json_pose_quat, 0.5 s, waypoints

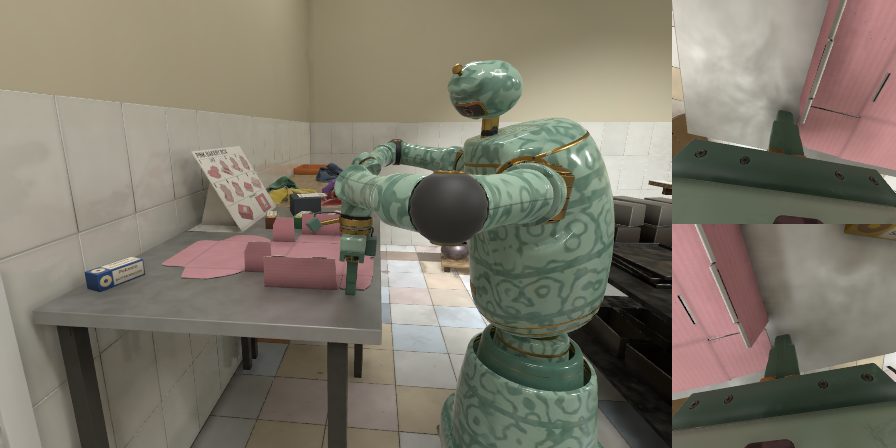R 469 -206 813, 5 -5 -100, -1 -100 5, 0. L 473 231 813, 6 5 -100, 0 -100 -5, 0. Base. Camera 427 942 1131, 10 -96 -25, -99 -11 0
{"right": {"position": [0.469, -0.206, 0.813], "rotation": [0.026, 0.999, -0.004, 0.027], "gripper": 0.000}, "left": {"position": [0.473, 0.231, 0.813], "rotation": [0.027, -0.999, 0.002, -0.028], "gripper": 0.000}, "base": [0.000, 0.000, 0.000]}

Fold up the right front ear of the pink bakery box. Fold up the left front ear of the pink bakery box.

{"right": {"position": [0.470, -0.194, 0.811], "rotation": [0.026, 0.999, -0.003, 0.028]}, "left": {"position": [0.472, 0.219, 0.811], "rotation": [0.026, -0.999, 0.002, -0.029]}, "base": [0.000, 0.000, 0.001]}
